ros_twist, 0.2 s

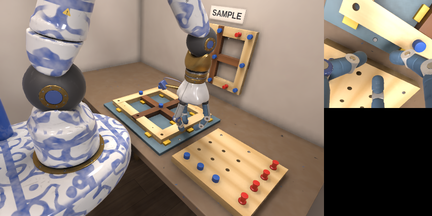R 380 -97 924, 0 1 -100, 100 0 0, 36, tips 0 -26 146, 23 13 147, -22 13 146. Base. Camera -27 -411 1276, 59 63 -51, 75 -65 6

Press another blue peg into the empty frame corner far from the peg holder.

twist: {linear: {x: -0.145, y: -0.149, z: -0.003}, angular: {x: 0.00, y: 0.00, z: 0.00}}
gripper: {position: 0.036}
thumb: {thumb_x: 0.000, thumb_y: 0.000, thumb_z: 0.000}
index: {index_x: 0.000, index_y: 0.000, index_z: 0.000}
middle: {middle_x: 0.000, middle_y: 0.000, middle_z: 0.000}
cmd_vel: {linear: {x: 0.000, y: 0.000}, angular: {z: 0.00}}
